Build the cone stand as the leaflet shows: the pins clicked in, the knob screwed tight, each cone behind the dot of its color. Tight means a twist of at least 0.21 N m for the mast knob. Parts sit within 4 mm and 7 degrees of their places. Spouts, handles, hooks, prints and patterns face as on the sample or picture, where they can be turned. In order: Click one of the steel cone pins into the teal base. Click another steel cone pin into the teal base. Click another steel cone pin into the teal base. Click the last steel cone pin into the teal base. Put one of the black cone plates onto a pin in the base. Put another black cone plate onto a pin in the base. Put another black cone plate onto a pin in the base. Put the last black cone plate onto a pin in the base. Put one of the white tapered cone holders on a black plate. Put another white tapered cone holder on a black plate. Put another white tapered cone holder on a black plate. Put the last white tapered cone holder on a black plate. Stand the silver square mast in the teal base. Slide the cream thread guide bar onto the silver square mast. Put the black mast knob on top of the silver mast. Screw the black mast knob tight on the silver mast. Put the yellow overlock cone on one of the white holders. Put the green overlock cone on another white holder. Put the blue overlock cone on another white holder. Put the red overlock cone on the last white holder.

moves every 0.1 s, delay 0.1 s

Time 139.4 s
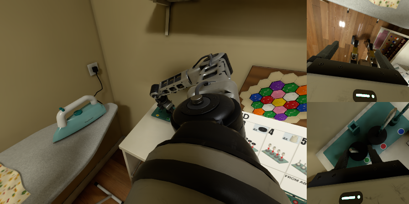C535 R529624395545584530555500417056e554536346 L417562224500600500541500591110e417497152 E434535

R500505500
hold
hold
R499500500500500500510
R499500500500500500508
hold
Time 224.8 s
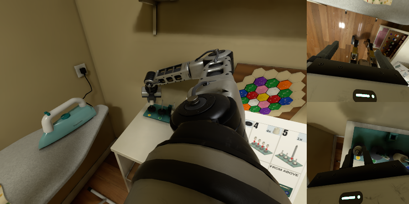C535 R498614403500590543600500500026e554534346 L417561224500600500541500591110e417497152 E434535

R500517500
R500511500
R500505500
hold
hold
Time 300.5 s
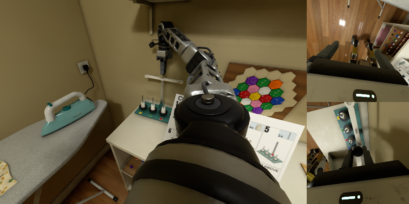C535 R515566413500600499539501592028e541535351 L417561224500600500541500591110e417498153 E434535

hold
hold
hold
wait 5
R501505499
R501510499
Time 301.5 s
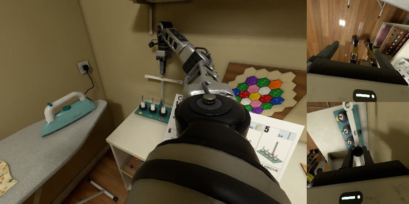C535 R515566414500600500539500592028e541535351 L417561224500600500541500591110e417498153 E434535

R500512499
R500511500
hold
R500501500
hold
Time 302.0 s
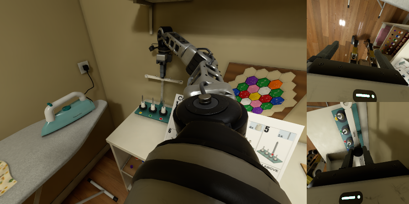C535 R515571413500600500540500592028e543536350 L417561224500600500541500591110e417498153 E434535

hold
R500501500500500500510
R500501500500500500509
R500501500
hold
R500500500500492500500
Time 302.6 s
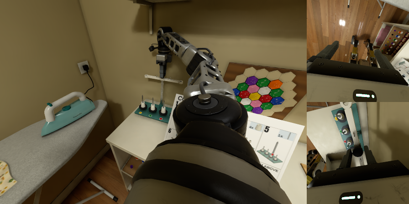C535 R515571413500600500539500592037e543536350 L417561224500600500541500591110e417498153 E434535

R500500500500476500500
R500500500500462500500
R500500500500453500500
R500500500500448500500
R500500500500446500500
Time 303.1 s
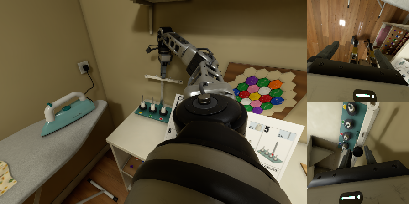C535 R515571413500600500468500595037e543536350 L417561224500600500541500591110e417498153 E434535

R500500500500446500500
R500500500500446500500
R500500500500446500500
R500500500500447500500
R500500500500452499500
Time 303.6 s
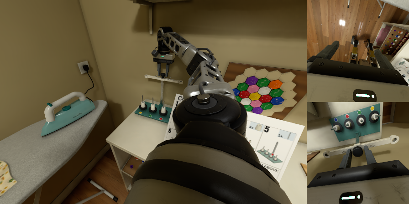C535 R515571413499600500402499522037e544536350 L417561224500600500541500591110e417498153 E434535

R500500500500460499500
R500500500500473500500
R500500500500488500500
R500500500500497500500
hold
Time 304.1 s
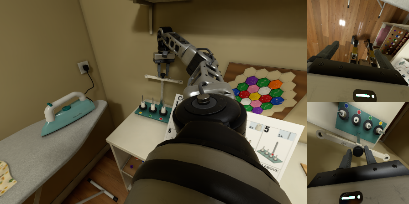C535 R515571413500600500402500479037e543536350 L417561224500600500541500591110e417498153 E434535

hold
R500500500500500500463
hold
hold
hold
R500500500500509500500
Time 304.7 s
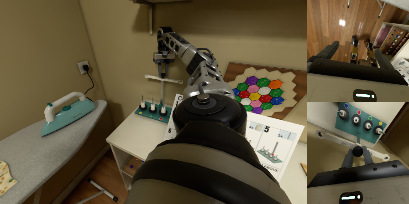C535 R515571413500600500402500479028e543536350 L417561224500600500541500591110e417498153 E434535

R500500500500523500500
R500500500500536500500
R500499500500545500500
R500499500500549500500
R500499500500550500500
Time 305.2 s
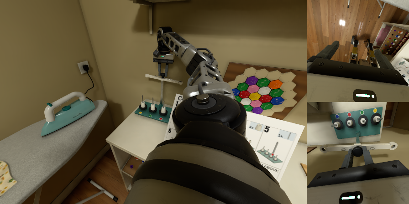C536 R515571413500600500408500538028e543536350 L417561224500600500541500591110e417498153 E434535

R500499499500551500500
R500499499500551500500
R501498500500551501500
R501498500500551501500
R500499499500551500500
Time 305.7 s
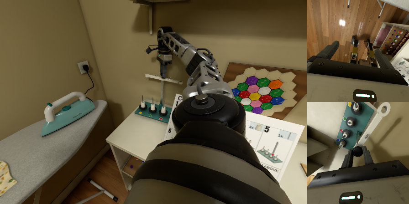C536 R515571413500600500489500599028e543536350 L417561224500600500541500591110e417498153 E434535

R500499499500551500500
R500499500500546500500
R500498500500538500500
R500498499500526500510
R500499499500511500509
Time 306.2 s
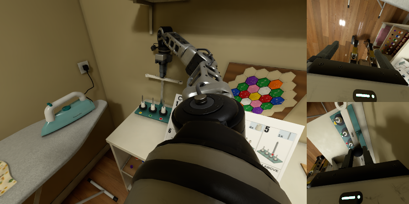C536 R515571413500600500559500581030e543536350 L417561224500600500541500591110e417498153 E434535

hold
hold
R500500500500492500500
R500500500500477500500
R500500500500464500500
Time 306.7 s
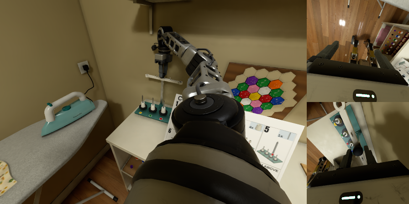C535 R515570413500600500549500587037e543536350 L417561224500600500541500591110e417498153 E434535

R500500500500455500500
R500500500500451500500
R500500500500450500500
R500500500500449500500
R500500500500449500500
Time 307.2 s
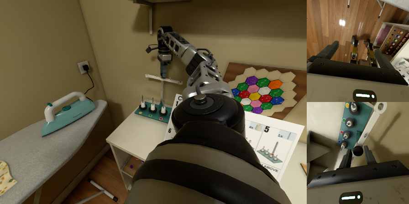C535 R515570413500600500461500592037e543536350 L417561224500600500541500591110e417498153 E434535

R500500500500449500500
R500500500500449500500
R500500500500449500500
R500500500500449500500
R500500500500454500500
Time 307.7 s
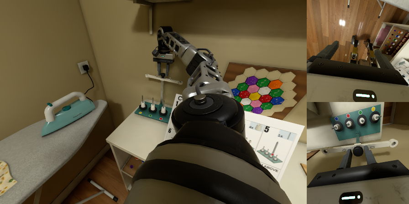C535 R515570413500600500404500528037e543536350 L417561224500600500541500591110e417498153 E434535

R500500500500462500500
R500500500500475500500
R500500500500489500500
hold
hold
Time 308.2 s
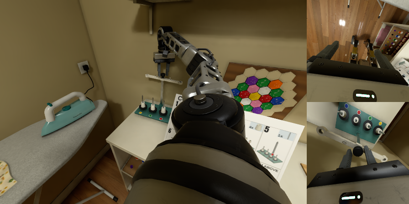C535 R515570413500600500402500479037e543536350 L417561224500600500541500591110e417498153 E434535

R500500500500501500463
hold
hold
hold
R500500500500502500500
R500500500500515500500
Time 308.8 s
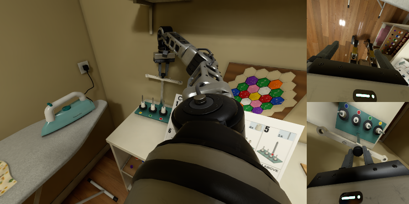C535 R515570413500600500402500480028e543536350 L417561224500600500541500591110e417498153 E434535

R500500500500530500500
R500500500500541500500
R500500500500547500500
R500500500500550500500
R500500500500551500500
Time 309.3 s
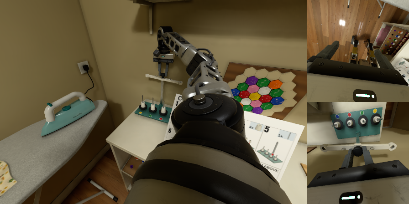C535 R515570413500600500411500547028e543536350 L417561224500600500541500591110e417498153 E434535

R501500500500551500500
R501500500500551500500
R500500500500551500500
R500500500500551500500
R500500500500551500500
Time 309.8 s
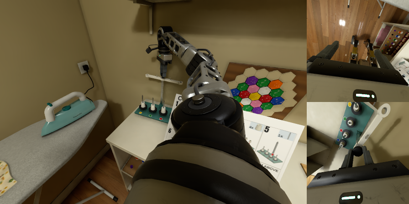C535 R515570413500600500489500599028e543536350 L417561224500600500541500591110e417498153 E434535

R500500500500550500500
R500500500500543500500
R500500500500532500510
R500500500500518500509
hold
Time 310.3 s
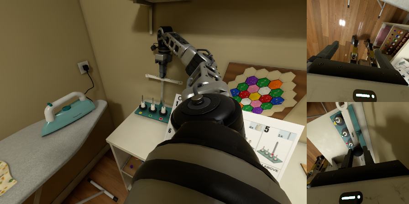C535 R515570413500600500559500581039e543537350 L417561224500600500541500591110e417498153 E434535

hold
R500500500500497500500
R500500500500485500500
R500500500500470500500
R500500500500459500500
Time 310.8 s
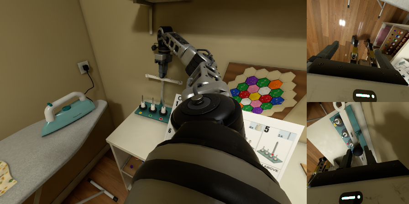C535 R515570413500600500555500583037e543537350 L417561224500600500541500591110e417498153 E434535

R500500500500453500500
R500500500500450500500
R500500500500449500500
R500500500500449500500
R500500500500449500500
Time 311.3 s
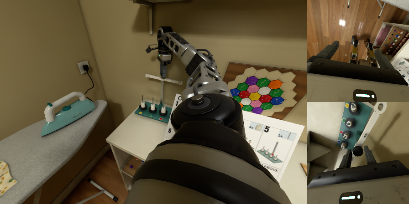C535 R515570413500600500461500592037e543537350 L417561224500600500541500591110e417498153 E434535

R500500500500449500500
R500500500500449500500
R500500500500449500500
R500500500500451500500
R500500500500458500500
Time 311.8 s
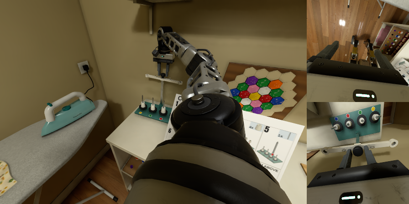C535 R515570413500600500404500529037e543536350 L417561224500600500541500591110e417498153 E434535

R500500500500468500500
R500500500500482500500
hold
hold
R500500500500500500463
